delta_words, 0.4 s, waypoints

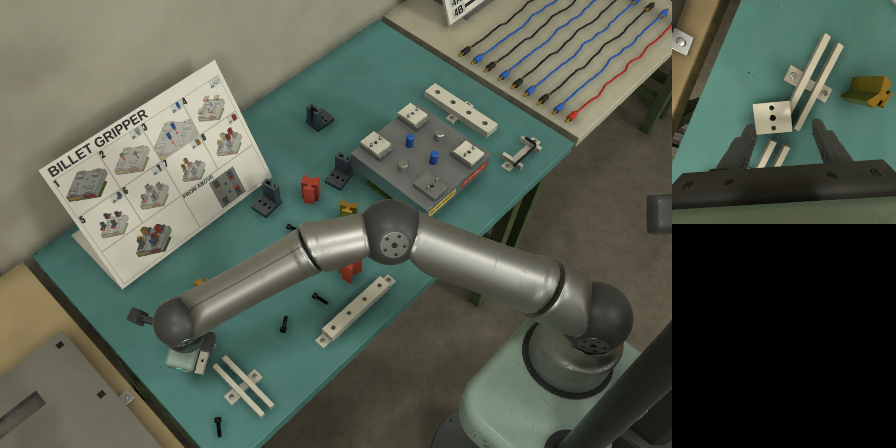R -263 1189 535, -7 97 24, 21 -23 95, 66. Base. Camera 1251, 0 82 57, 100 0 0

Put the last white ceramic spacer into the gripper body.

R left 10 down 11 near 7 tipaway 0 open 1 B500500500
